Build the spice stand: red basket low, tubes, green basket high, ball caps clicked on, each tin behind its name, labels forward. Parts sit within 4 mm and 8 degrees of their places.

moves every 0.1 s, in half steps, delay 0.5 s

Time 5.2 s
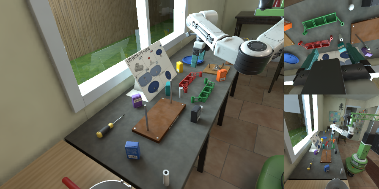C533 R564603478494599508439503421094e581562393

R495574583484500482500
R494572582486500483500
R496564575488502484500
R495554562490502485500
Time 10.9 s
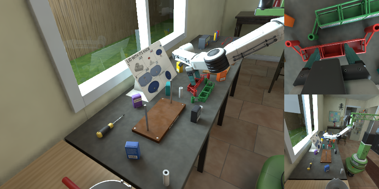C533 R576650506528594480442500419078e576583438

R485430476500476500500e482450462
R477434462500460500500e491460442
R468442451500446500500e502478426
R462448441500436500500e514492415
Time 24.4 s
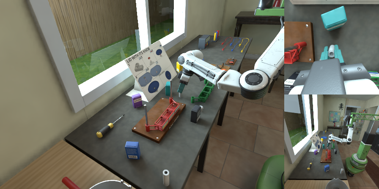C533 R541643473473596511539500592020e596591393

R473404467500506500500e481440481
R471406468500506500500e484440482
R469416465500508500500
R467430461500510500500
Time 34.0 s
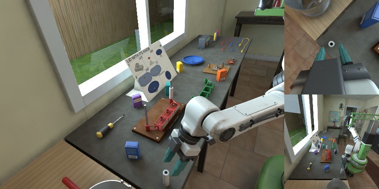C533 R506636336458589485466500594046e610576368

hold
R500502500500500500460
R500500500498498501467
hold
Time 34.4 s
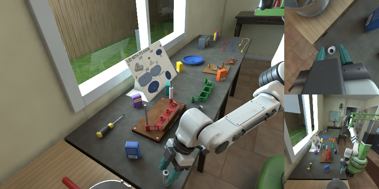C533 R502644335457589485466500594046e602576375

R502500499500500500500
hold
hold
hold
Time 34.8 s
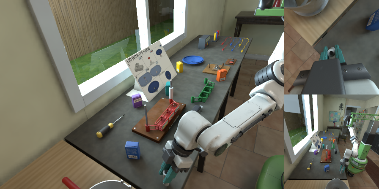C533 R501645335457589484465500594022e601576375

R499492505
R497480511500502500500
R494462525500506500500
R490448541500510500500
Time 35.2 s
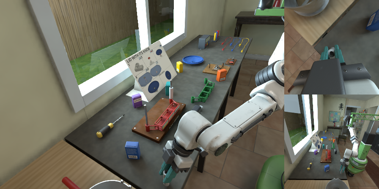C533 R502645334457589484465500594021e602576375

R485436563500514500500e515488482
R480432580500516500500e507482484
R478430591502518499500
R478432595502520499500
R477430593500520500500
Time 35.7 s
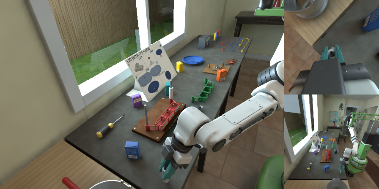C533 R501640338457589485468500595021e604576373

R477430593500520500500
R475430594500520500500
R477432593500520500500
R477432593502520499500e470468516
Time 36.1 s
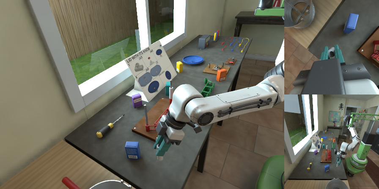C533 R497626356456589491480500598021e605572370

R479438592502520499500e466464518
R480448582500518500500
R483464569501514502500
R489480547501510502500
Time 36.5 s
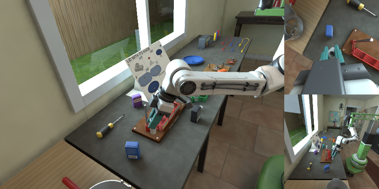C533 R492611376454589497494501600021e600567373

R493492527500506500500
R498498513
hold
hold
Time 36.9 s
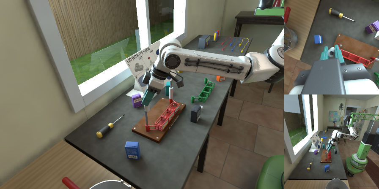C533 R488599394455589503508500600021e594561377

hold
R499502498
R499508498
R500516500
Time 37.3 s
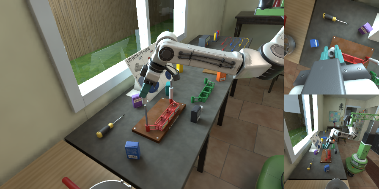C533 R487597400455589505512500599021e592561378

R500520500
R500518500
R501514502
hold
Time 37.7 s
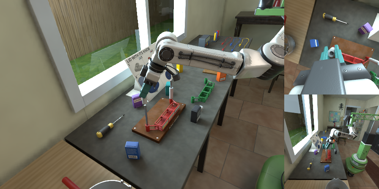C533 R486598399455589505512500599021e592561378

hold
hold
hold
hold
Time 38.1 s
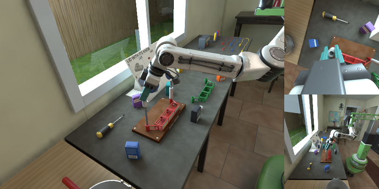C533 R486602399455589505512500599021e593564379

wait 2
R502508499
R502520499
R500538500
R500554500e505522504
R500564500
R502566499
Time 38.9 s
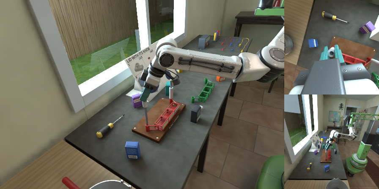C533 R487603399455589505512500599021e593564379

R501568502
R500564500
R500552500
R502540499
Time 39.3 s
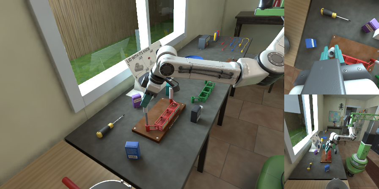C533 R486613399455589505512500599021e594569380

R502524499
R500514500
hold
hold
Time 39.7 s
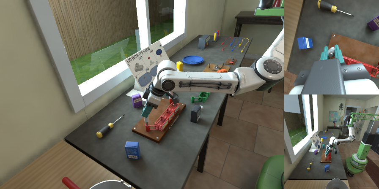C533 R486627399455589505512500599021e595576382

hold
R502500499500500500515
hold
hold
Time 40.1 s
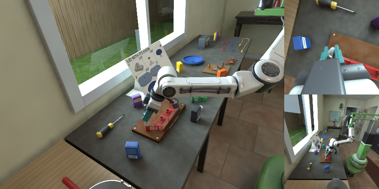C533 R486631399455589505512500599021e595577383

R500498500
hold
hold
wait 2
R501486502
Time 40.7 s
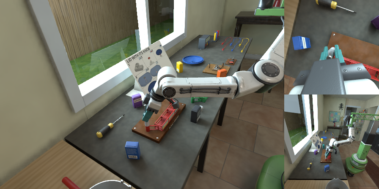C533 R486631399455589505512500599031e595578383

R501466502e498480489
R502438499e499468482
R502418499e496460481
R504408502497504499500
R508414509495510499500
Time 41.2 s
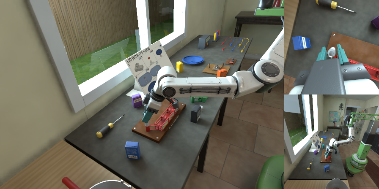C533 R486630400455589505512500599036e595577383

R524438520488524496500
R542464535479540492514
R560486553469560488500e507478484
R573498563465574484532e507474484
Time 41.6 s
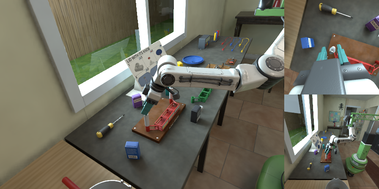C533 R487614400455589505513501599036e594569379

R581502568464582482500
R585502570464586480540
R585502570466588479540
R583502571470590478538
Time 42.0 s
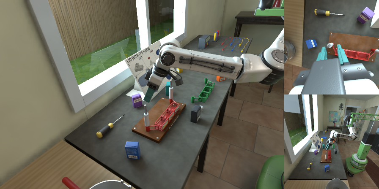C533 R495605407460592503540514591036e595564376

R586502572475590478500e487472506
R586502572478590476500e481468511
R586504572480592475500
R584508573483592473500
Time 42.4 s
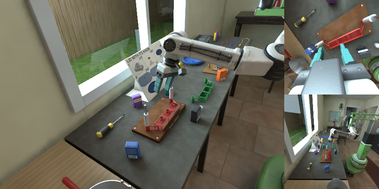C533 R513605421474596498586524544065e595559374

R584518573488592472500
R583530571490590471500
R583546571494590471500e472514538
R583558571498590471500e472522543
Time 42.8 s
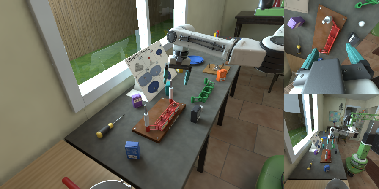C533 R531606436487599494597511477094e592554377

R585566570502588468500e473536549
R585570570504588467500e473542556
R582570570506588468500e475544559
R581570568511586468500e479546562
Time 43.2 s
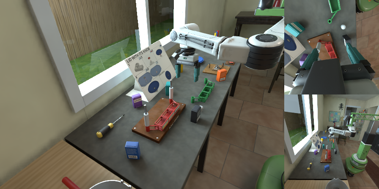C533 R549612451502599489561490422094e586555384

R573562563512578469500
R563552553512566474500
R546538538509548480500
R529524525507530489500
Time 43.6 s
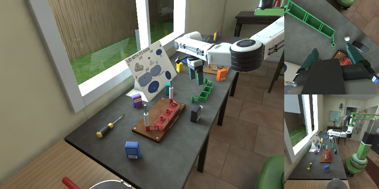C533 R567627466517597484497485401094e580563396

R514510512504514495500
hold
hold
hold
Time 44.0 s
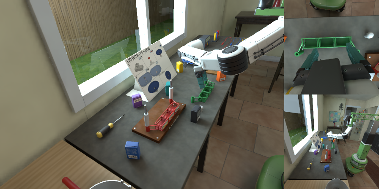C533 R581638477527594481449497414094e577571407

R502510499
R507524496
R511536491
R513542490500500500460
R510534494500500500460
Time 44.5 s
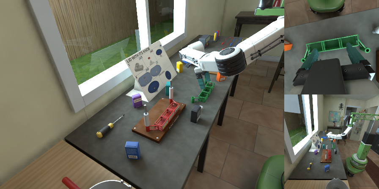C533 R582640478528594481443500418094e577572409

R507522496500500500460
hold
R502502499500500500460
R500500500500500500460
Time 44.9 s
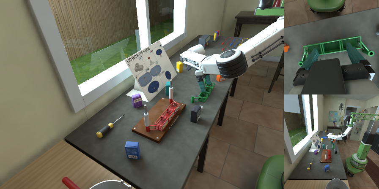C533 R584647477528594481444500417094e579576408

R500500500500500500490
R500500500500500500490
R500500500500500500490
hold
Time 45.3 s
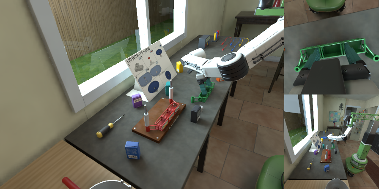C533 R585650476528594481444500417079e580578408

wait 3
R499490498500496500500
R495478496500492500500
R483462492500482500500
R470448485500468500500e503476470
R456436478500450500500e508472455
R443430471500436500500e516474448
R436430468500430500500e520478448
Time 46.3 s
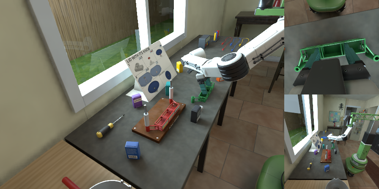C533 R585648476529594481446500416078e580577407

R431432467500426500500e520480453
R431432467500426500500e518478456
R431432467502426499500e517474459
R431432467500428500500
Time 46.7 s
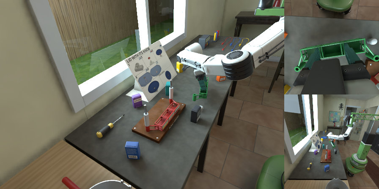C533 R576635472533594492477500403078e582572398

R428432466500426500500
R428432466500426500500
R427434465500426500500e511468475
R427446465500428500500e508468479
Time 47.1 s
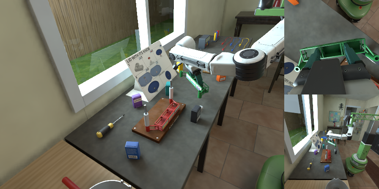C533 R561621465533594511532500405078e586567389

R427458465500428500500e511476479
R426474463500426500500e510488485
R425486461500426500500e509490488
R425492461501426502500e505494492
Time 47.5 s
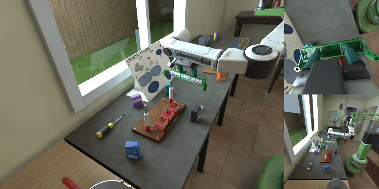C533 R545607458522594527577500436078e588562382

R425496461499426503500e503492493
R424498460500426500500e501490497
R426498459500426500500e497484499
R427498457500426500500
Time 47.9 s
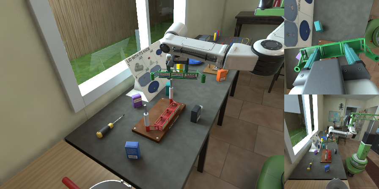C533 R529600450506594535599499485078e590558379

R428500459498428501500
R436500464498438501500
R449502470501448502500
R468504478501464502500
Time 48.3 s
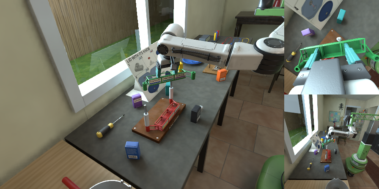C533 R513600441487594533592499539078e590556379

R481506488498480501500
hold
R500500500500498500500
R502498499
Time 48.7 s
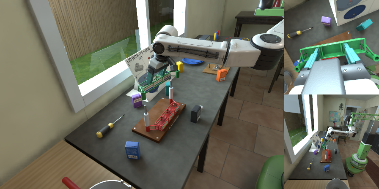C533 R499600434473594523564500577078e587554381

hold
hold
R501502502
R501508502
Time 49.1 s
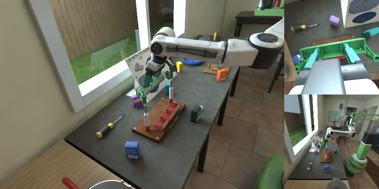C533 R497601432471594520557500582078e587554382

R502514499e500502500
R502518499e502504499
R500516500e502504499
R500514500
